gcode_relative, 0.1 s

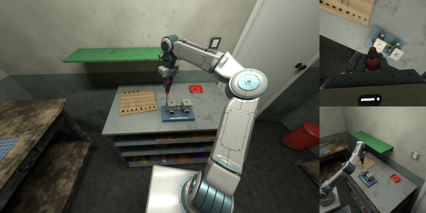R 558 185 292, 0 0 -100, 68 -73 0, 31. Camera 3 161 672, 69 9 -72, 13 -99 0

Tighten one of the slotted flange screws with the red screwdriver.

G91 G1 X-0.7 Y-0.7 Z-0.2 A0.0 B0.0 C0.0 S22.7
